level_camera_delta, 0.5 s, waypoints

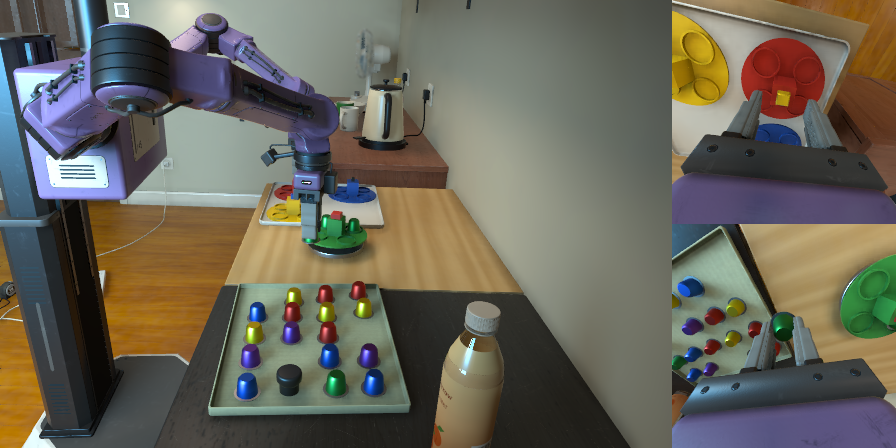R -34 375 874, 0 100 -1, 17 1 99, 26. L -97 403 1393, 0 100 0, 0 0 100, 56. Base. Camera 490, 1 38 92, 100 -3 0

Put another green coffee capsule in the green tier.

R509510634501474500498 L500500500500500500500 B500500500
